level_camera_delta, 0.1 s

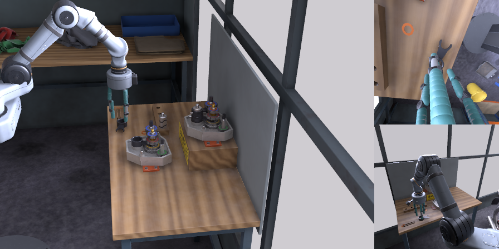R -255 968 1777, 0 100 0, -41 0 -91, 56. Base. Camera 1020, 1 49 87, 100 -2 0

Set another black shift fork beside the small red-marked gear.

R500504500500500500500
